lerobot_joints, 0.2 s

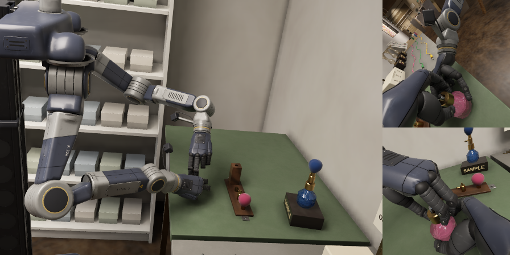R joints 100 33 -121 99 38 -18 56, 484 -138 31, 32 76 -57, 92 -38 0, 52, tips 17 14 124, 25 81 126, 6 81 125, -10 43 55, -22 42 50. L joints -4 60 -60 51 87 -72 -74, 487 -134 72, 3 -11 -99, 38 92 -9, 23, tips 15 -28 124, 24 -66 125, 6 -65 125, -10 -41 57, -22 -41 51. Torso joints 590. Base. Camera 92 -1174 697, 31 87 -38, 95 -28 11
{"right_j1.pos": 99.7, "right_j2.pos": 33.2, "right_j3.pos": -121.2, "right_j4.pos": 98.8, "right_j5.pos": 38.1, "right_j6.pos": -18.3, "right_j7.pos": 56.2, "right_grip.pos": 54, "right_thumb_x.pos": 16.7, "right_thumb_y.pos": 14.4, "right_thumb_z.pos": 123.9, "right_index_x.pos": 24.5, "right_index_y.pos": 81.3, "right_index_z.pos": 125.5, "right_middle_x.pos": 6.4, "right_middle_y.pos": 81.2, "right_middle_z.pos": 125.5, "right_ring_x.pos": -9.9, "right_ring_y.pos": 42.9, "right_ring_z.pos": 55.5, "right_little_x.pos": -22.0, "right_little_y.pos": 42.0, "right_little_z.pos": 50.4, "left_j1.pos": -3.5, "left_j2.pos": 60.1, "left_j3.pos": -60.1, "left_j4.pos": 50.5, "left_j5.pos": 87.1, "left_j6.pos": -72.4, "left_j7.pos": -74.2, "left_grip.pos": 24, "left_thumb_x.pos": 15.2, "left_thumb_y.pos": -27.8, "left_thumb_z.pos": 123.9, "left_index_x.pos": 23.6, "left_index_y.pos": -65.6, "left_index_z.pos": 125.1, "left_middle_x.pos": 5.7, "left_middle_y.pos": -65.3, "left_middle_z.pos": 124.9, "left_ring_x.pos": -9.6, "left_ring_y.pos": -41.0, "left_ring_z.pos": 56.9, "left_little_x.pos": -21.6, "left_little_y.pos": -41.2, "left_little_z.pos": 51.4, "t1.pos": 590.0, "forward.pos": 0.0, "left.pos": 0.0, "turn_left.pos": 0.0}

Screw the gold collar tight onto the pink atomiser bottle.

{"right_j1.pos": 99.5, "right_j2.pos": 33.3, "right_j3.pos": -121.1, "right_j4.pos": 98.6, "right_j5.pos": 38.4, "right_j6.pos": -18.4, "right_j7.pos": 56.2, "right_grip.pos": 39, "right_thumb_x.pos": 17.3, "right_thumb_y.pos": 46.4, "right_thumb_z.pos": 115.9, "right_index_x.pos": 22.5, "right_index_y.pos": 64.5, "right_index_z.pos": 123.2, "right_middle_x.pos": 5.8, "right_middle_y.pos": 65.3, "right_middle_z.pos": 122.4, "right_ring_x.pos": -10.1, "right_ring_y.pos": 42.7, "right_ring_z.pos": 55.6, "right_little_x.pos": -21.4, "right_little_y.pos": 41.2, "right_little_z.pos": 50.9, "left_j1.pos": -5.1, "left_j2.pos": 61.2, "left_j3.pos": -59.2, "left_j4.pos": 47.1, "left_j5.pos": 89.1, "left_j6.pos": -74.9, "left_j7.pos": -79.4, "left_grip.pos": 8, "left_thumb_x.pos": 15.7, "left_thumb_y.pos": -44.8, "left_thumb_z.pos": 118.9, "left_index_x.pos": 22.7, "left_index_y.pos": -55.6, "left_index_z.pos": 122.1, "left_middle_x.pos": 5.7, "left_middle_y.pos": -56.7, "left_middle_z.pos": 121.3, "left_ring_x.pos": -10.7, "left_ring_y.pos": -42.5, "left_ring_z.pos": 56.1, "left_little_x.pos": -21.4, "left_little_y.pos": -41.5, "left_little_z.pos": 50.9, "t1.pos": 589.8, "forward.pos": -0.2, "left.pos": 0.0, "turn_left.pos": 0.0}
